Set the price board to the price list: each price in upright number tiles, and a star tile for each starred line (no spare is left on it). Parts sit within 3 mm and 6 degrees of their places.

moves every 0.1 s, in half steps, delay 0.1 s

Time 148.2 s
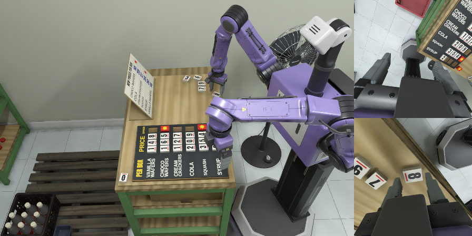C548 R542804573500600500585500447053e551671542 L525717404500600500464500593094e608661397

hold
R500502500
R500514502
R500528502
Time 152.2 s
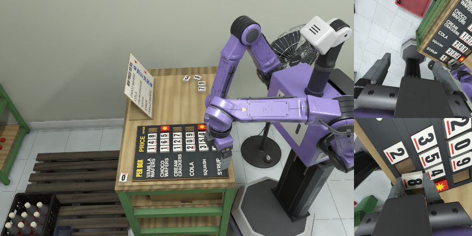C548 R532798492500600501401500517043e558665511 L525717404500600500464500593094e608661397

R513522481498470498500
R505514493
hold
hold
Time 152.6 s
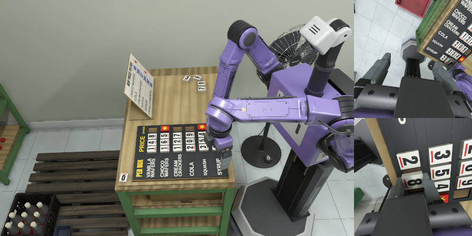C548 R534802488501600500400501499043e555668508 L525717404500600500464500593094e608661397

hold
hold
R502510500
R502518500
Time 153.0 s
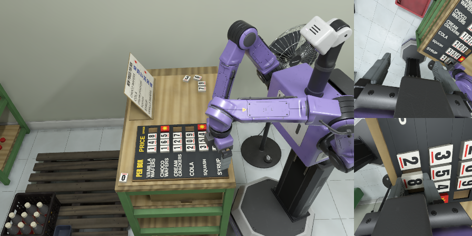C548 R534802488501600500400501499043e554668508 L525717404500600500464500593094e608661397

R502522500
R500520500
R500516500
R500512500
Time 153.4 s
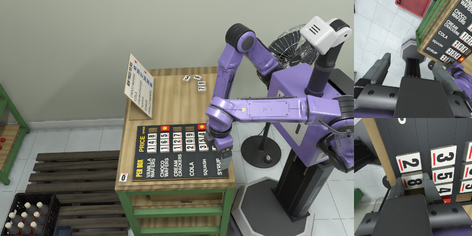C548 R534805488501600500400501499043e553670506 L525717404500600500464500593094e608661397

hold
R500504500
hold
hold
R500500500500500500511
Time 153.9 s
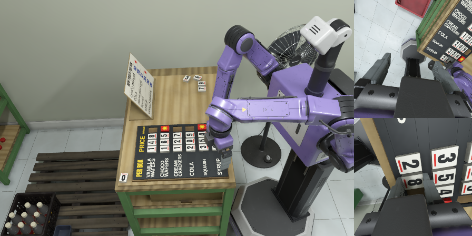C548 R534806488500600500400500499043e552671505 L525717404500600500464500593094e608661397

hold
hold
hold
R500496502
R499478506500504500500
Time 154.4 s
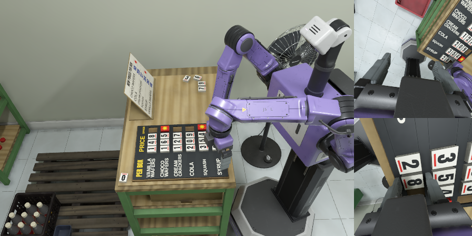C548 R534806488500600500400500499054e552671505 L525717404500600500464500593094e608661397

R496458519500510500500
R484448554500526500500
R474450595500542500500
R465464633500558500500
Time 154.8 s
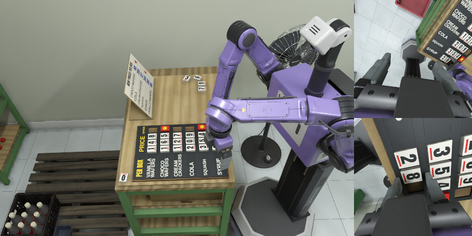C548 R533801491500600500400500504054e555667510 L525717404500600500464500593094e608661397

R459476655500568500500
R455486666502576500500
R454492670502580500500
R455496672502584500500
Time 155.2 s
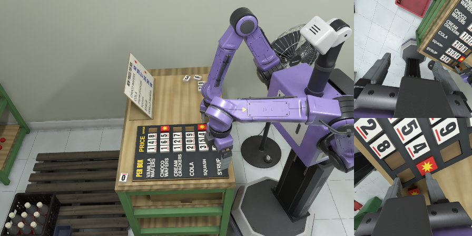C548 R527796513500600499407501538054e558664526 L525717404500600500464500593094e608661397

R455498672502586500500
R455500674502586502500
R453502674504586499500
R453502674504588499500
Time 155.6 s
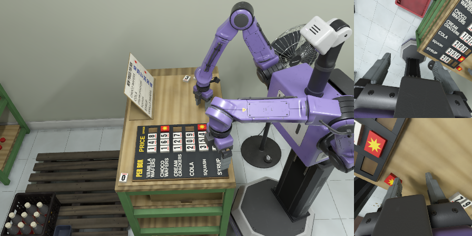C548 R519796540500600499434501575054e558666540 L525717404500600500464500593094e608661397

R453504674502588500500
R453504674502586502500
R453506674502584502500
R453508674502582502500
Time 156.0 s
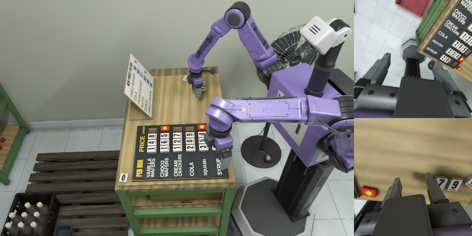C548 R512796567500600499477501597054e555672550 L525717404500600500464500593094e608661397

R453510672502580500500
R455514664502574500500
R460520647504564499500
R469528612504548501500
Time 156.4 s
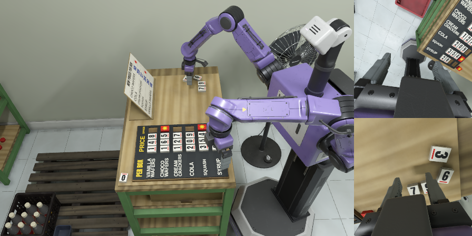C548 R504798595500600499521501598054e550682560 L525717404500600500464500593094e608661397

R480532575502534502500
R488526541502520502500
hold
hold
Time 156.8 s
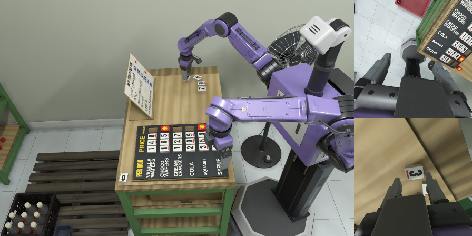C548 R500803609500600499543501590054e546693566 L525717404500600500464500593094e608661397

hold
hold
hold
R500516500
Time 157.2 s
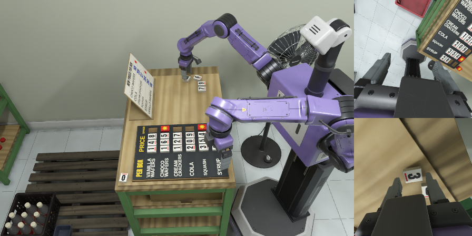C548 R500803610500600500544500590054e546693566 L525717404500600500464500593094e608661397

R500530498
R500538498
R498532500500500502500
R498522500
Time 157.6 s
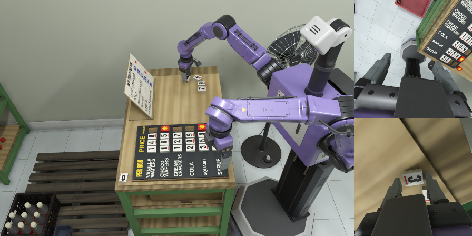C548 R500808610500600500544500590054e545696567 L525717404500600500464500593094e608661397

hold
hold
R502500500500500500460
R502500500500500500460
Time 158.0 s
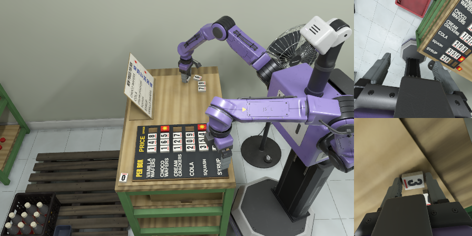C548 R500810610499600500544500590054e544698568 L525717404500600500464500593094e608661397

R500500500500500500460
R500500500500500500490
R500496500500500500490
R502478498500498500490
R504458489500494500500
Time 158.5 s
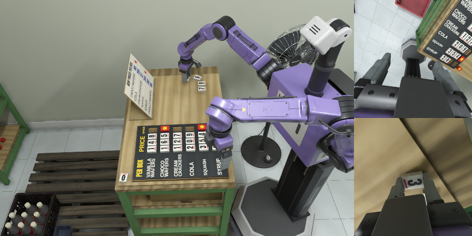C548 R500810610499600500544500590043e544697568 L525717404500600500464500593094e608661397

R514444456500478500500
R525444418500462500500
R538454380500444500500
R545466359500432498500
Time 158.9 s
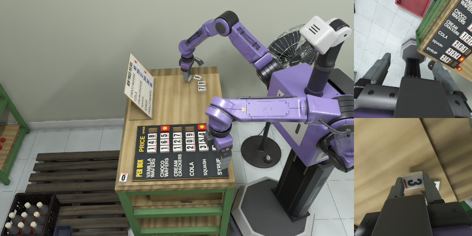C548 R502802603499600500532500595044e547689564 L525717404500600500464500593094e608661397

R549478346500422498500
R550484341500418498500
R550490339500414498500
R550492339500412498500
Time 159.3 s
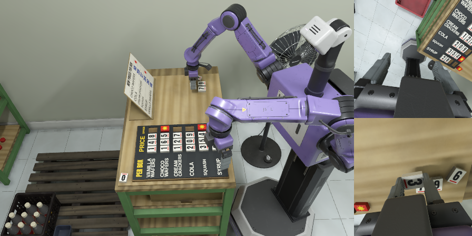C548 R509798578499600500491499600043e552676555 L525717404500600500464500593094e608661397

R551494337500410500500
R551494337500410500500
R552496339500410500500
R550496339498410498500
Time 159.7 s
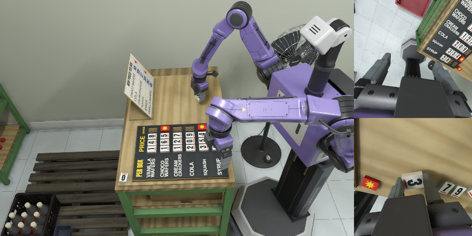C548 R517797552499600501444499583043e556668545 L525717404500600500464500593094e608661397

R550498339498412498500
R550500339498414498500
R550504339500416498500
R550506341500418498500
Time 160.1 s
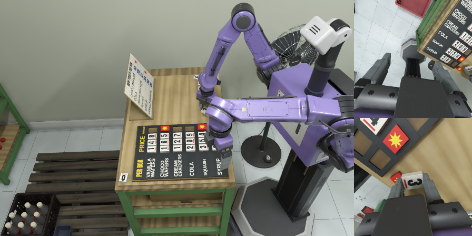C548 R525796527499600501412499547043e558664533 L525717404500600500464500593094e608661397

R548510350498426498500
R543516367498438498500
R532524402498454498500
R520530437498468500500
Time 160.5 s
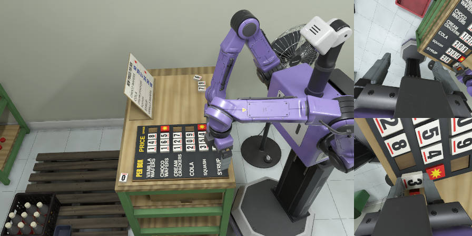C548 R533798504500600501400499509043e558664520 L525717404500600500464500593094e608661397

R509526466
hold
hold
hold
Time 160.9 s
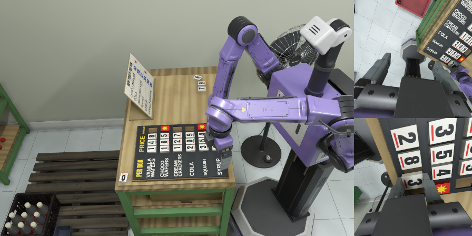C548 R535802498499600500400499499043e555666512 L525717404500600500464500593094e608661397

hold
R500508498
R498518498
R498522498
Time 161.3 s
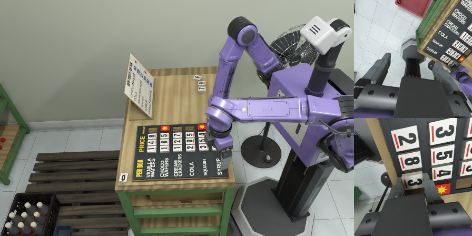C548 R535802498499600500400499499043e555667512 L525717404500600500464500593094e608661397

R498520500
R498516500
R500512500
hold
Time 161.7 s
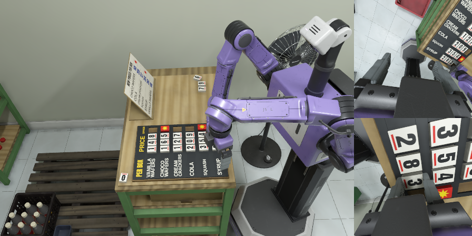C548 R534806498499600500400499499043e552669510 L525717404500600500464500593094e608661397

hold
hold
hold
R500502500500500500511
hold
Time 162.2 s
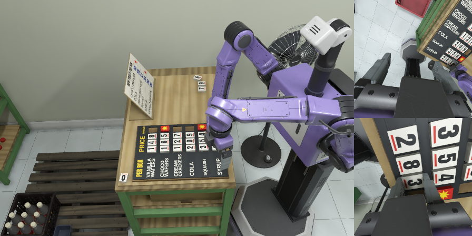C548 R534806498499600500400499499043e551670509 L525717404500600500464500593094e608661397

hold
hold
R500496500
R500478502
R497458505
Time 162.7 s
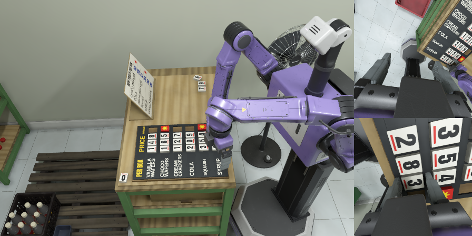C548 R534806498499600500400499499054e551670509 L525717404500600500464500593094e608661397

R484438522
R470426543
R459430569
R455440592
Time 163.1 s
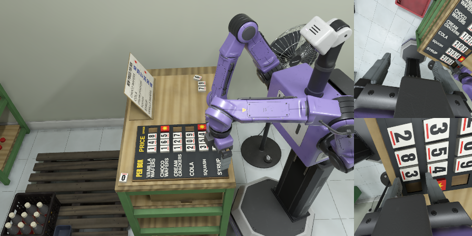C548 R532798500499600500400499499054e557665518 L525717404500600500464500593094e608661397

R459454610
R464464619
R474470625e540494570
R482472628e536488519
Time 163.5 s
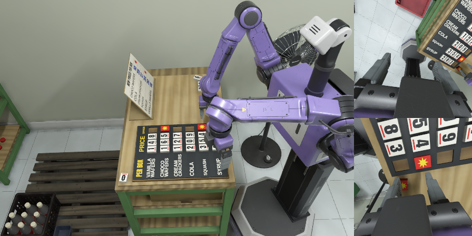C548 R525789516499600499400499499054e564662536 L525717404500600500464500593094e608661397

R491472630502500500500e530482478
R495470629502500500500e523482461
R497468627e516488466
R495466621e510492480
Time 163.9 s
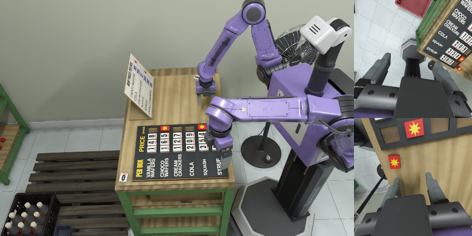C548 R523785537500600499400500499054e569660538 L525717404500600500464500593094e608661397

R496470605e506496489
R496474582e501498496
R496482552e499500496
R497490525
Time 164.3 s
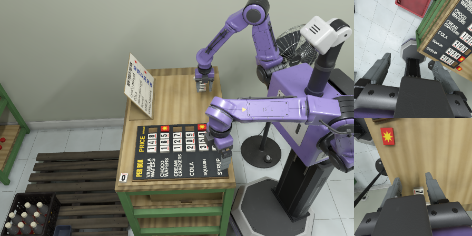C548 R523780554500600499400500499054e571659536 L525717404500600500464500593094e608661397

hold
hold
hold
hold
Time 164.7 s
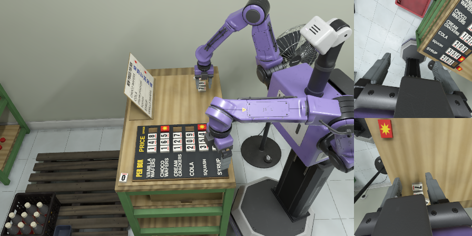C548 R522779557500600500400500498054e571659535 L525717404500600500464500593094e608661397

hold
hold
hold
hold
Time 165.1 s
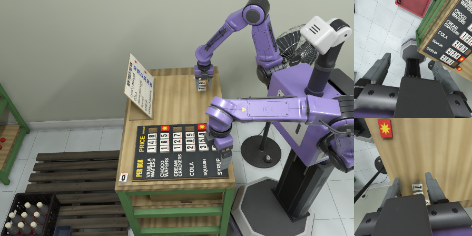C548 R522779557500600500400500499054e571659535 L525717404500600500464500593094e608661397

hold
hold
hold
hold
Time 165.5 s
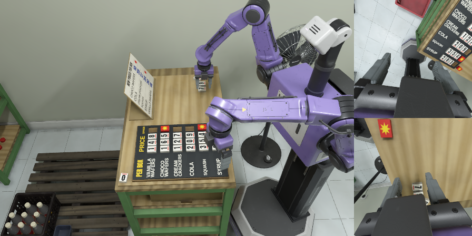C548 R522779557500600500400500499054e571659535 L525717404500600500464500593094e608661397

done
